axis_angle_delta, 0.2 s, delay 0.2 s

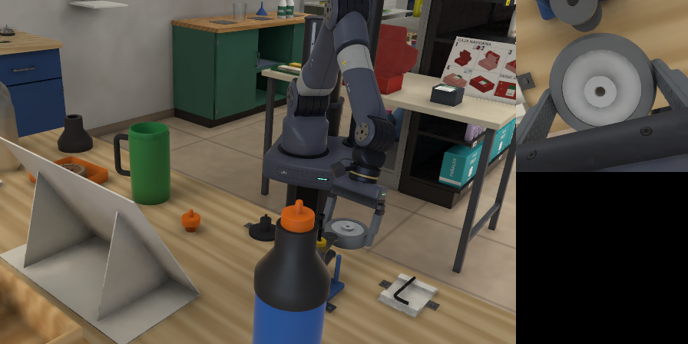R 551 202 871, 29 -12 -95, -39 -92 0, 99. Base. Camera 1564 264 1438, -88 -24 -40, -28 96 5

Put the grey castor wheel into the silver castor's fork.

position: 1.6 -0.8 0.1; gripper: 9.0
base: 0.0 0.0 0.0
